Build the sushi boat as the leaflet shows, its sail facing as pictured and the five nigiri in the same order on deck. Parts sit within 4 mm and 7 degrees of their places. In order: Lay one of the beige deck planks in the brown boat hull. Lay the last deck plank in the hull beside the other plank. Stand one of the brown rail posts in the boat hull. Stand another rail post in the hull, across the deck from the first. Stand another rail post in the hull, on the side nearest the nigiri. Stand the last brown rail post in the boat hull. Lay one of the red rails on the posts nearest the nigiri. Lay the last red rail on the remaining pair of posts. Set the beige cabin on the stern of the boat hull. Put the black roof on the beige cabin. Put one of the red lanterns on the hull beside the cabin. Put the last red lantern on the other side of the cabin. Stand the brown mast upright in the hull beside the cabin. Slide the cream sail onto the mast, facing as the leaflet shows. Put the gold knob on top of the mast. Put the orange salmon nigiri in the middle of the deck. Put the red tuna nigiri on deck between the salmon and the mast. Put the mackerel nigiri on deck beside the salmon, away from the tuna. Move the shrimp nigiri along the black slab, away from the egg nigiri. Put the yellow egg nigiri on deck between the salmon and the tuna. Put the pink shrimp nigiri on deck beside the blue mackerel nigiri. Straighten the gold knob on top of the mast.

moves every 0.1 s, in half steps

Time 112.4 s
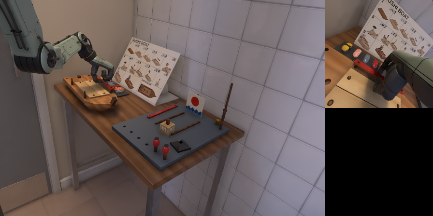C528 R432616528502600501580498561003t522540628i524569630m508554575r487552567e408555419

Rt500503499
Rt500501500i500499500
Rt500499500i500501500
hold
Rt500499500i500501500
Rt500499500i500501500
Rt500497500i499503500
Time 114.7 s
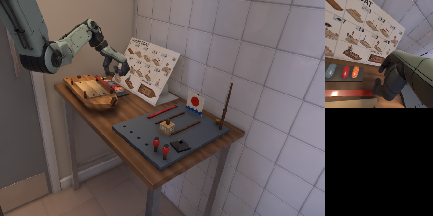C528 R455601516501600501598499521011t522535629i524577631m508553589r487548579e413554420

R593510451498538500500
R595508453500538498500
R595508453500538498500
R595508453498536500500
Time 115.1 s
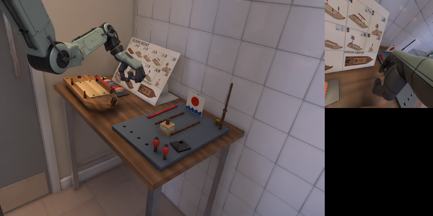C528 R476603505500600501600500492011t522535629i524578631m508553589r487548579e419553421

R595508451498536500500
R595508453500538498500
R595508453500538498500
R593510453498536500500
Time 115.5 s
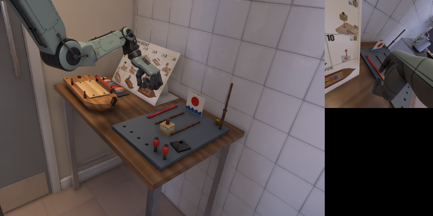C528 R497606494500600500593500464011t522535629i524578631m508553589r487548579e428550424

R587514456500536500500
R576522461500536498500
R551542473498534498500
R525558488500530500500
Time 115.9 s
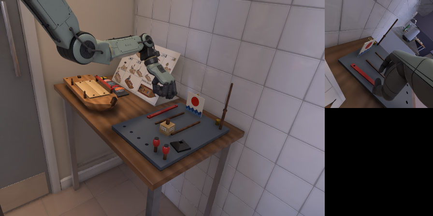C528 R513612485500600500580500439011t522535629i524578631m508553590r487548579e439544430

R508554497500520500500
R502542498500508498500
R498524500500502498500
R498508500
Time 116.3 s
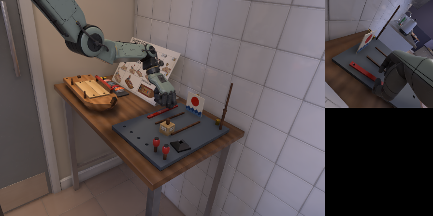C528 R514621485500600500573500432011t522535629i524578631m508553590r487548579e442540434

R500500500
hold
hold
hold
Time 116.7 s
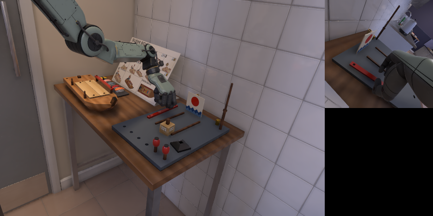C528 R514621485500600500573500432011t522535629i524578631m508553590r487548579e442540434

R500512500
R500522500
R500524500
R500522500
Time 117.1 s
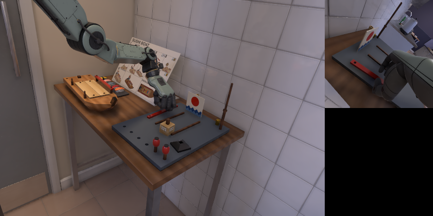C528 R514625485500600500573500432011t522535629i524578631m508553590r487548579e443539436

R500520500
R500516500
R500510500
R500506500
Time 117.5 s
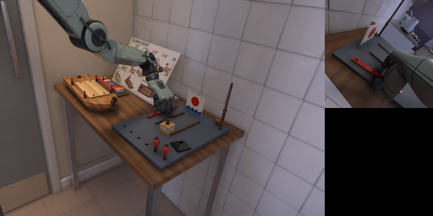C528 R514629485500600500573500432011t522535629i524578631m508553590r487548579e444537438

hold
Rt500500499
Rt500502499i500498500
Rt500505500i500495500
hold
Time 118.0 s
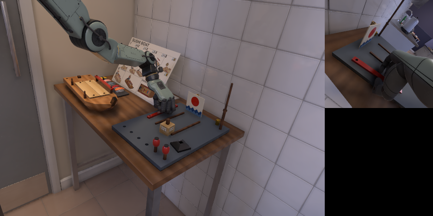C528 R514629485500600500573500432008t522537629i524575630m508553589r487548579e445537438

Ri500495500
Ri500501500
Rt500501500i500501500
Rt500498499i500498499
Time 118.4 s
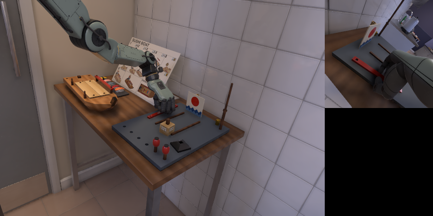C528 R514629485500600500573500432004t522540629i524574630m508553590r487548579e445537438

Rt501500498i501495499m500500498r500500498
Rt501502498i501494498m500499496r500500496
hold
Rt500504499i500497499m500500496r500500496
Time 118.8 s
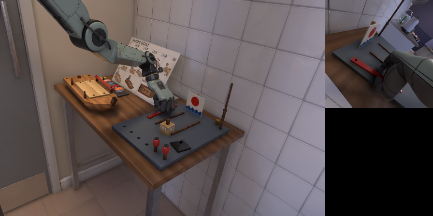C528 R514629485500600500573500432003t523539628i524570629m508552586r487548576e445537438

Rm500500496r500500497
Rm500500496r500500497
R500496500i500496499m500500496r500501497
R500480500500498500500i501496499m500500496r500501497
